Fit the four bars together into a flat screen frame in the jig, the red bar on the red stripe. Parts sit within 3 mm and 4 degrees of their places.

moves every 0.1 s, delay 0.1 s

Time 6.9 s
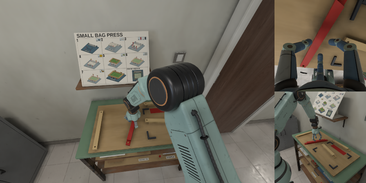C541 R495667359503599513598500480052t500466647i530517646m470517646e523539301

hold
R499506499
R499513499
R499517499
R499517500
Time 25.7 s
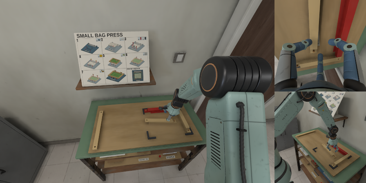C541 R559665371495598518540486590052t500466646i529517646m471517647e556535304

R482504499493483502500
R482505499493483502500
R483507499494484503500
R484508499495485503500
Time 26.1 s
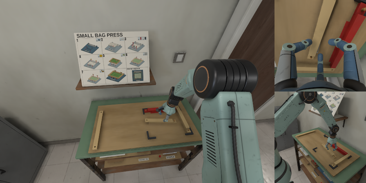C541 R551667370489599506516495599052t500466646i529517646m471517647e554538307

R487507499496488502500
R492505499498492501500
R496503499499496501500
hold
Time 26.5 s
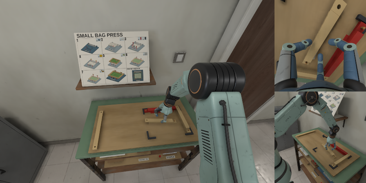C541 R546669369486599499500501600052t500466646i529517646m471517647e552542311

hold
R500504501
R500509501
R500512500
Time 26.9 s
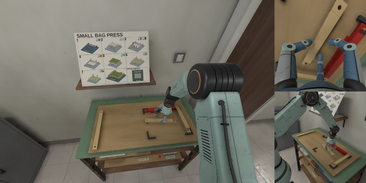C541 R546671369486599499500501600052t500466646i529517646m471517647e552543311

R500513500
R500512500
R500509500
R500505500
